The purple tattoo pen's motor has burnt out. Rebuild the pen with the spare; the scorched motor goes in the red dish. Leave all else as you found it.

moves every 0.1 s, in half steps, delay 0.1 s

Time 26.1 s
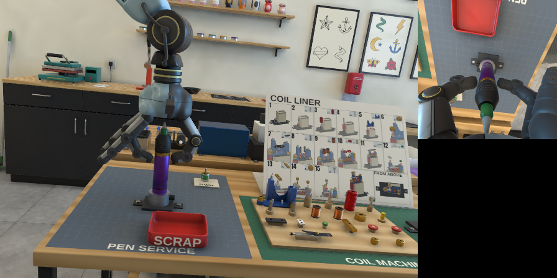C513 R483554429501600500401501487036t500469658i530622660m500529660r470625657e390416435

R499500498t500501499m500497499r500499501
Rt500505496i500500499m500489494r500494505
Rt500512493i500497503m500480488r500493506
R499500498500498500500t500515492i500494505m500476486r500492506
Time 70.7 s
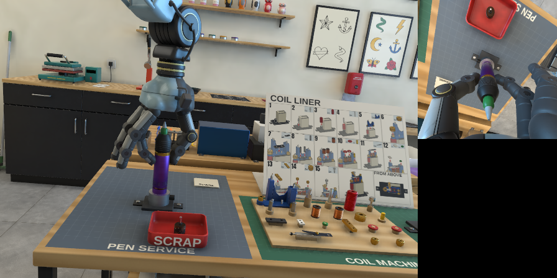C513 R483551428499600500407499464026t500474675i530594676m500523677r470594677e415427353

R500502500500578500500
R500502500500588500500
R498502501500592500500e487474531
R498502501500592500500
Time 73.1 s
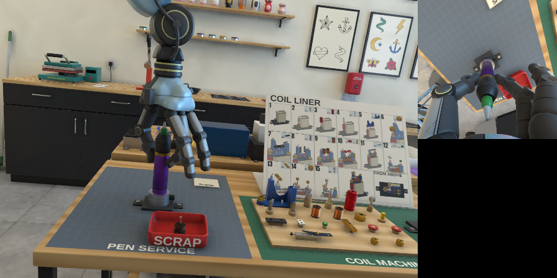C513 R483551428501600500581500442026t500474675i530594676m500523677r470594677e398408403

R500504500501596502500
R498504501499596503500
R500504500499596503500
R500504500500594500500
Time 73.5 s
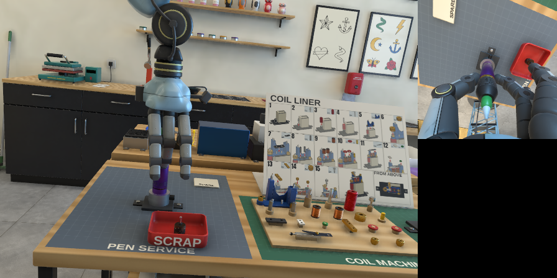C513 R483551428500600500521500402026t500474675i530594676m500523677r470594677e395408412

R500504500500596500500
R500504500500596500500e491510538
R500504500499594503500
R500504500497592503500
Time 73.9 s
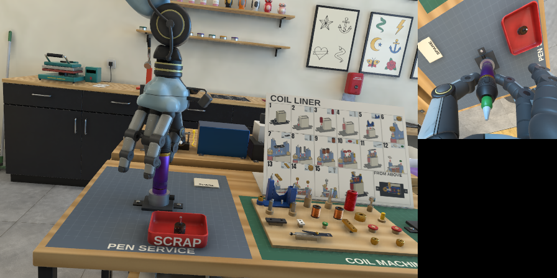C513 R483551428500600500443500418026t500474675i530594676m500523677r470594677e392411424

R500504500497594503500
R498504501500598500500
R499506498501584497500t500516494m500473489
R499506498501544497500t500503499m500495499
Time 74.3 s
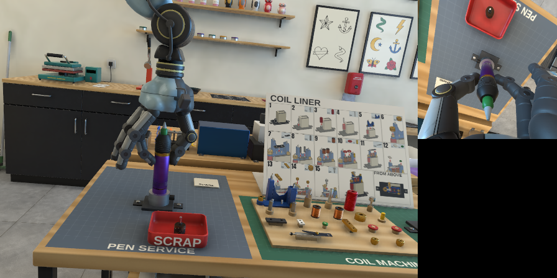C513 R483551428499600500405499468026t500474675i530594676m500523677r470594677e390414431

Rt500499500m500500501e495506516
Rm500501500
R498504501498482501500t500499500e499506511
R500502500497444503500m500500499
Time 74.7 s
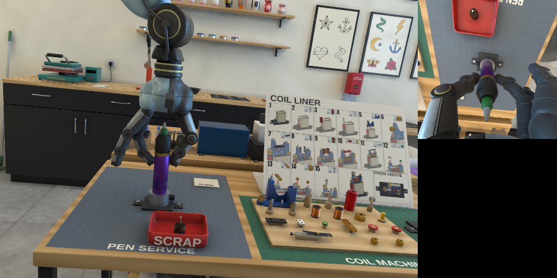C513 R483551428500600500401500487030t500472675i530594676m500525678r470594677e389415435

R500502500497414505500t500496500i500502499m500503500r500502499
R499502498501406502500
R499500498503408497500m500503500
R498498501505408496500t500499500i500512494r500513493
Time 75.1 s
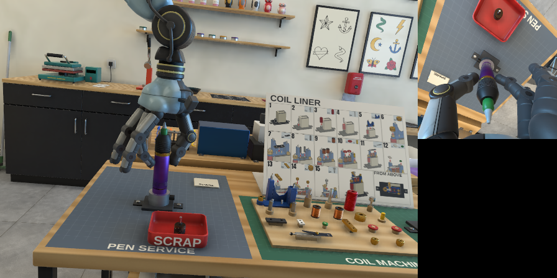C513 R483552428498600499422498438035t500469675i530595675m500528678r470596676e391414430

R500498500502404499500i500516491r500518489
R502500499500402500500i500521488m500501500r500519489
R501500502502402499500i500517489r500515489
R500498500502402499500i500512491r500511491
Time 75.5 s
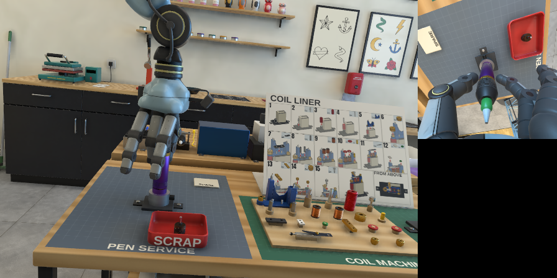C513 R483552428500600500493500400038t500468675i530616665m500529678r470615665e394410418

R499498498500402500500r500508494
R500500500500402500500i500503497r500505496
R500500500500404500500i500503497
R499500498500404500500i500504496
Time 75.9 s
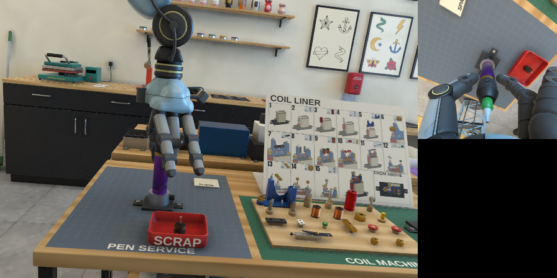C513 R483552428500600500555500417038t500468675i530622660m500530678r470624658e396408411

R500500500502402499500
R500500500502402499500
R500498500500404500500
R500498500500404500500
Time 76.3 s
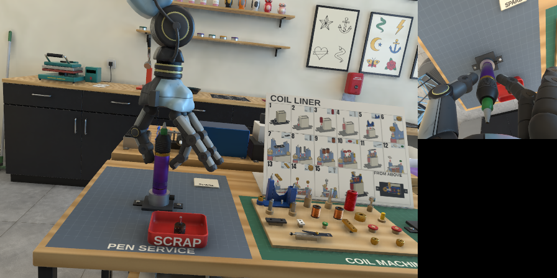C513 R483552428500600500599500485038t500468675i530621660m500530678r470624657e399408400

R500500500500402500500e516506449
R499500498500402500500
R499500498500402500500
R499500503500402500500
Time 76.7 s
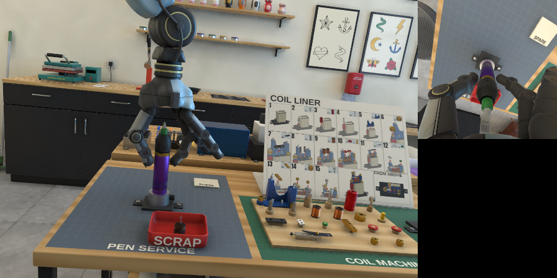C513 R483552428500600500587500549038t500468675i530621660m500530678r470624657e401409392

R500500500500404500500
R500500500500404500500
R500500500500402500500
R500500500500404500500
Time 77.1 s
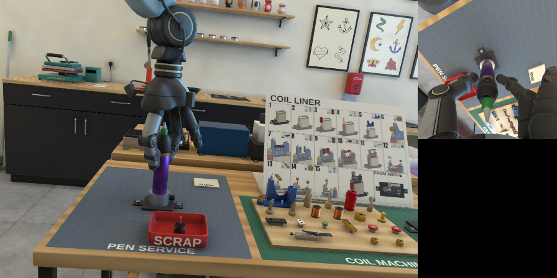C513 R483552428501600500522500598038t500468675i530621660m500530678r470624657e405411381

R500500500500406500500
R500500500500406500500
R499500498500408500500
R499500498500408500500
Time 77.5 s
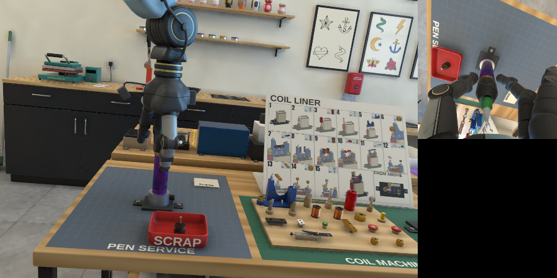C513 R483552428500600500460501591038t500468675i530621660m500530678r470624657e407414374

R500500500500406500500e517524453
R500500500500406500500
R500500500502410499500
R498500501500410500500
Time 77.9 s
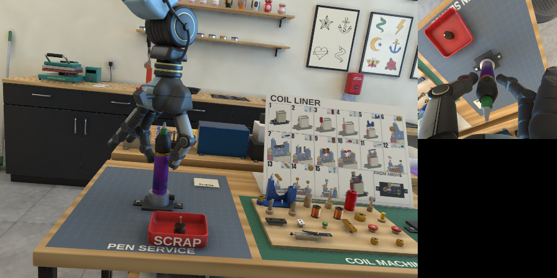C513 R483552428500600500406501535038t500468675i530621660m500530678r470624657e411420362

R500500500500410500500
R500500500500410500500e517536453
R499500498500422500500t500501500i500503497m500498500
R501500497500456500500t500505500m500495500
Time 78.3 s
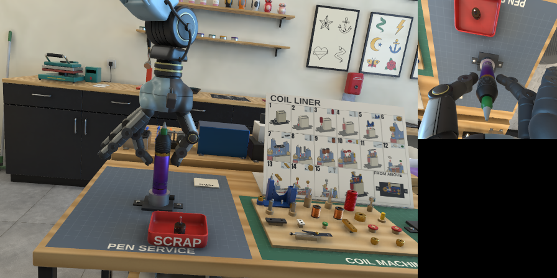C513 R483552428500600500405500468038t500468675i530621660m500530678r470624657e414426354

Rt500508500
Rt500504500m500495500
Rt500499500m500495500
Rt500506498i500503497m500489496r500499501
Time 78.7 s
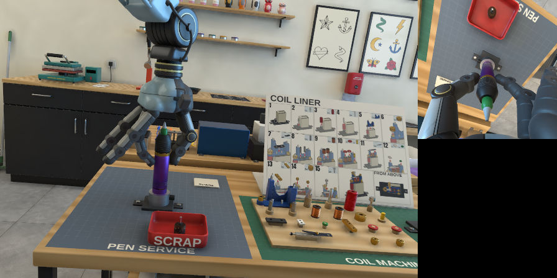C513 R483552428500600500410500457030t500472676i530620661m500526678r470624657e415427353

Rt500517494i500500499m500474489r500493506
R500500500500512500500t500528489i500496503m500461480
R500500500500546500500t500528488i500494505m500461480r500492506e495488512
R498498501500576500500i500495504m500460480r500492506
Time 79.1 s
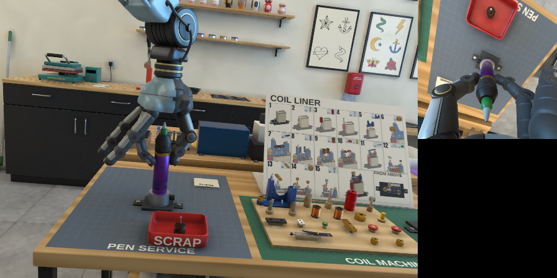C513 R483552428500600500407500464026t500474675i530614666m500523677r470619662e414426355

R498498501500588500500i500496502r500492506
R498498501500590500500i500497502r500492505
R500498500500592500500i500498502r500492505
R500498500501592502500i500494503r500492505
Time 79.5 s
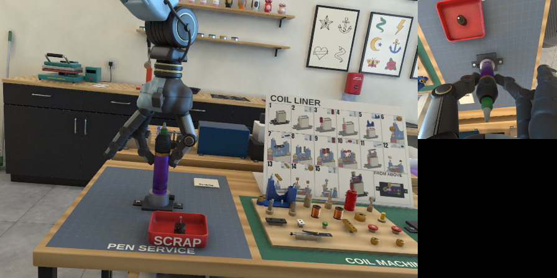C513 R483552428500600500405500530026t500474675i530609669m500523677r470609669e411420363

R498498501500594500500i500497502r500492505e488480535
R498498501500594500500i500499500r500493504
R500498500500594500500
R500498500500594500500
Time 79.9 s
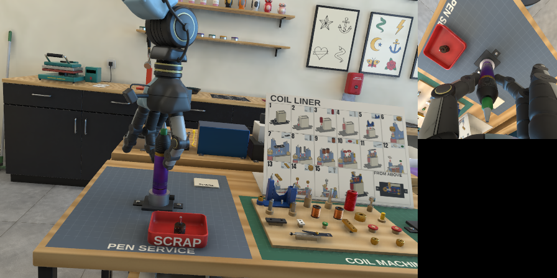C513 R483552428500600500447500585026t500474675i530602674m500523677r470600674e408415370

R500500500500594500500
R500500500501594502500i500506496r500498501
R501498502499594503500
R500500500498594501500
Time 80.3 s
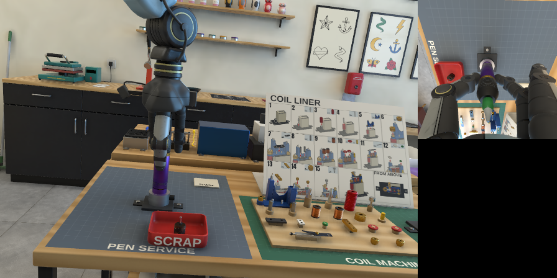C513 R483552428500600501508499600026t500474675i530601674m500523677r470599675e406412377

R500500500500594500500
R500500500500596500500
R500500500500598500500
R500500500498598501500e487492540
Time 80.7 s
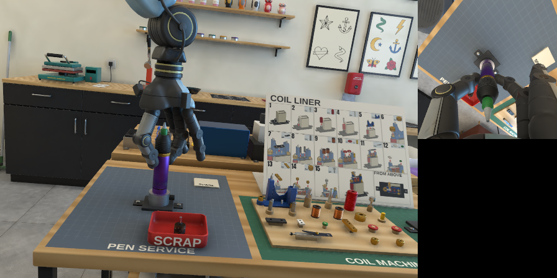C513 R483552428500600501572500569026t500474675i530602674m500523677r470597676e403410387

R500500500498598501500
R500500500500598500500
R500500500500598500500
R500500500501598502500
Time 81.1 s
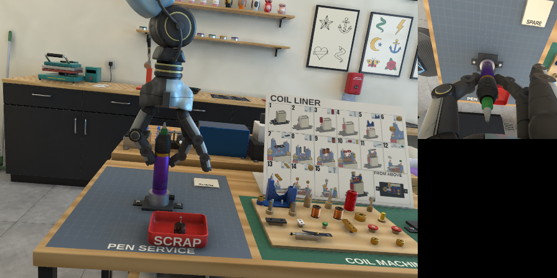C513 R483552428500600500600500502026t500474675i530602674m500523677r470597676e400408396

R500500500500598500500
R500500500500598500500
R500500500498598501500
R500500500499598503500
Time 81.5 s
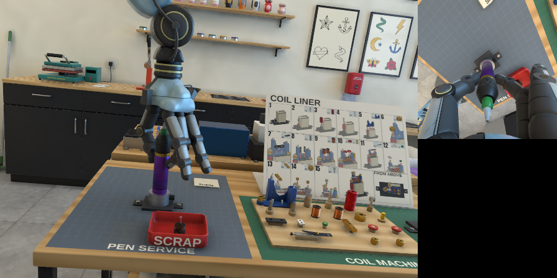C513 R483552428500600500568500426026t500474675i530602674m500523677r470597676e397408409

R499500498500598500500
R497500499500598500500e488504535
R497500499500598500500
R500502500500598500500
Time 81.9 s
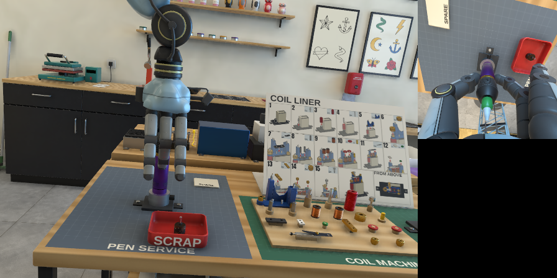C513 R483552428500600500508500400026t500474675i530602674m500523677r470597676e394409415

R498500501500598500500
R498500501501596502500
R498502501501594502500
R497500499500594500500
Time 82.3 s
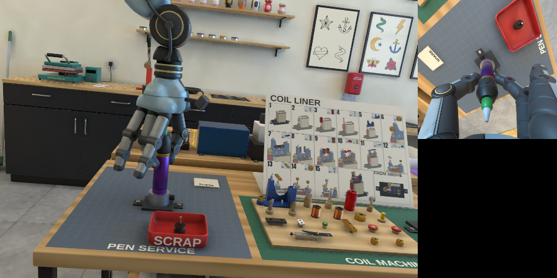C513 R483552428500600500439500421026t500474675i530602674m500523677r470597676e392411425

R498500501500594500500
R498502501500588500500t500521492i500505497m500469486
R498500501498554501500t500507498i500502499m500489497
Rt500499500i500501500m500500501
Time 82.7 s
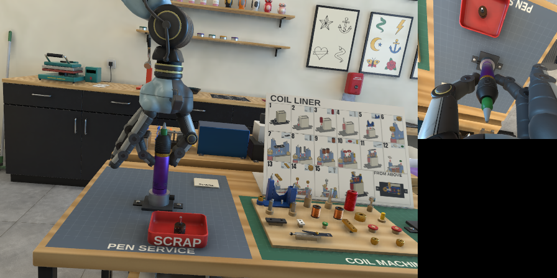C513 R483552428500600501402500479026t500474675i530602674m500523677r470597676e389415434

R500502500500500500500i500499501m500501500
R500502500500490500500
R499502498500458500500t500500499m500500499
R499500498500424500500t500497500i500504498m500503500r500505497
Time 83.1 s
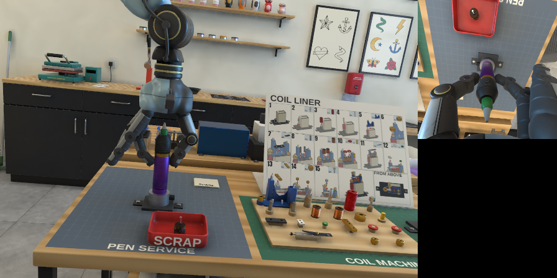C513 R483552428500600500401500485030t500472675i530603674m500525678r470597676e389415435

R499500498502408499500t500497500m500504500
R500500500502406499500t500497500
R500498500500406500500t500499500i500507496r500507496
R500498500499404498500i500512492r500514491
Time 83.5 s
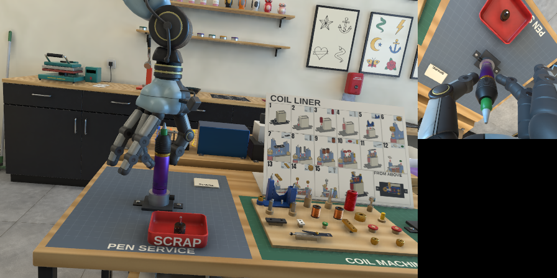C513 R483552428500600500436500423037t500469675i530606672m500529678r470602673e392411425

R500500500502402499500i500514490r500516489e514486450
R500498500500402500500r500515489
R502498499500402500500t500499500i500509492r500510492
R501500502500402500500t500499501r500506495
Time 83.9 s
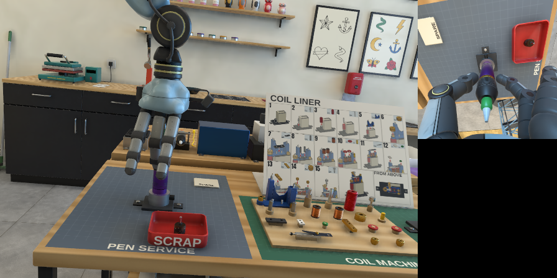C513 R483552428500600500506500400038t500468675i530619662m500529678r470620661e395409415

R500500500502402499500i500504496r500504497
R499500498502404499500m500501500
R499498498500404500500
R501498502500402500500
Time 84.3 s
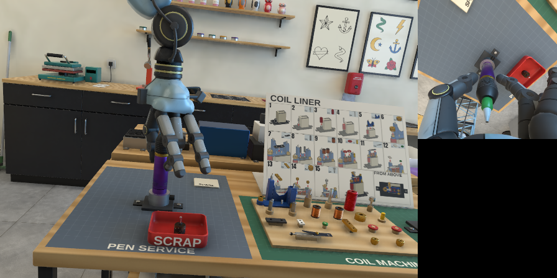C513 R483552428500600500565500424039t500467676i530624657m500530678r470625657e397408408

R501500502500402500500i500501500e516500449
R500500500500402500500
R499500498500402500500
R500500500500404500500
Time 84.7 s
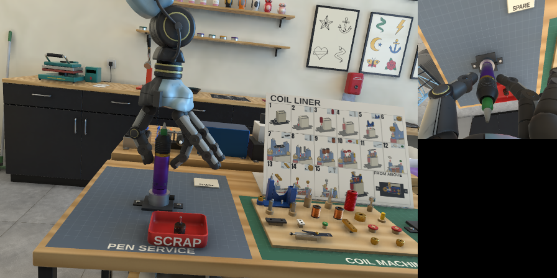C513 R483552428501600500599499489040t500467676i530625656m500530678r470625657e400408398

R500500500501404502500
R500498500501402502500
R500500500502402499500
R498500501502404499500
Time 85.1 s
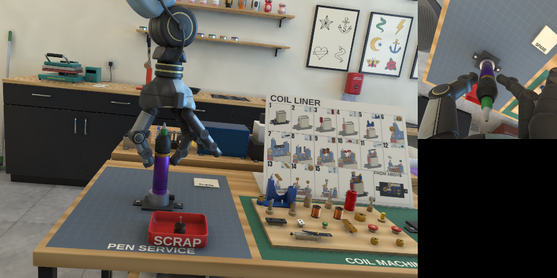C513 R483552428500600500580500560040t500467676i530625657m500530678r470625657e403410389

R499500498500404500500
R499500498500402500500
R500500500500404500500
R500500500500406500500
